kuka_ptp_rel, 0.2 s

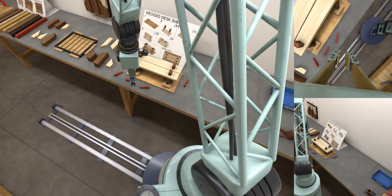R joints -26 33 130 1 18 117, 544 252 146, 0 0 -100, -100 3 0, 20. Torso joints 227. Base. Camera 46 206 780, 51 -4 -86, -7 -100 0

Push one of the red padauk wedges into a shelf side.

PTP_REL {A1 3.98, A2 2.26, A3 0.26, A4 -0.20, A5 -2.50, A6 -2.22}
